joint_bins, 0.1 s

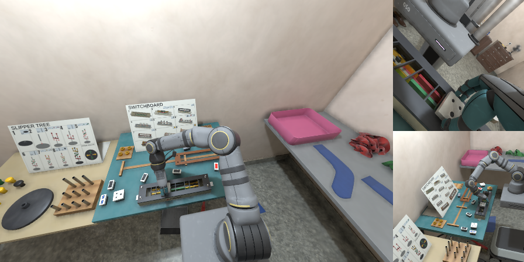R joints 6 54 58 94 -17 80 -125, 308 244 61, 0 0 -100, -100 -2 0, 43, tips 12 11 104, 18 67 105, 3 67 105. Torso joints 518. Base. Head -10 44. Camera 20 144 695, 71 -12 -69, -17 -98 0

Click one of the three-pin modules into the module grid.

127 129 127 128 127 127 128 88 128 128 128 129 127 128 128 128 128 128 128 128 128 128 128
